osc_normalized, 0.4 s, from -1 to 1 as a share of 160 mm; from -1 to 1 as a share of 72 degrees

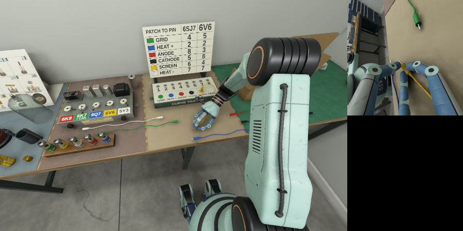R 358 17 16, -42 66 -61, 34 -51 -79, 13, tips 0 -19 147, 12 4 145, -11 3 144. Base. Head -10 56. Camera 46 198 621, 55 -10 -83, -17 -98 0

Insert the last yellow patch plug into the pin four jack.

[0.217, -0.024, 0.297, -0.170, -0.082, 0.082, 1.00, 0.000, 0.000, 0.000, 0.000, 0.000, 0.000, 0.000, 0.000, 0.000, 0.000, 0.000, 0.000, 0.000, 0.000]
